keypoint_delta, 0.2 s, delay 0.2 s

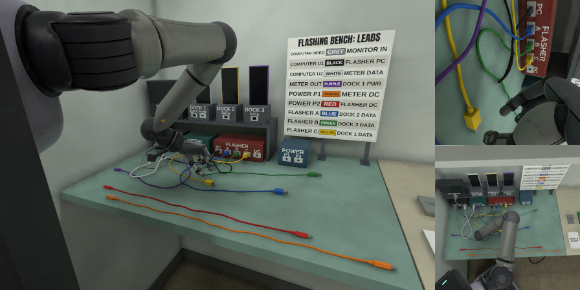R -51 317 683, 52 77 -37, 58 0 81, 14, tips 13 21 104, 13 57 105, 5 36 62, -8 34 55. Base. Camera 362, -2 33 95, 100 5 0

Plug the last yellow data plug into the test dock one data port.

R503535498503500504497501497t500500500i500500500m500500500r500500499 B500500500
